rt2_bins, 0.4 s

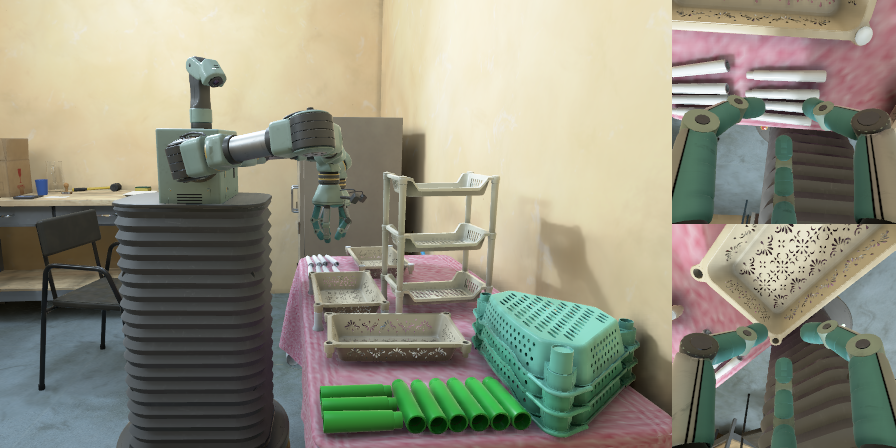R 403 -112 189, 0 0 -100, -93 -37 0, 35, tips 0 -26 146, 22 13 146, -22 13 146. L 433 154 149, 0 0 -100, 63 -77 0, 40, tips 0 28 147, 24 -14 147, -24 -14 146. Base. Camera 388 -1435 459, 3 98 -17, 100 -3 1

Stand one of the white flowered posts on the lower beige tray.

0 128 128 128 128 128 128 191 128 128 128 128 128 128 128 128 128 128 128 128 128 128 128 183 128 128 128 128 128 128 128 128 128 131 146 124
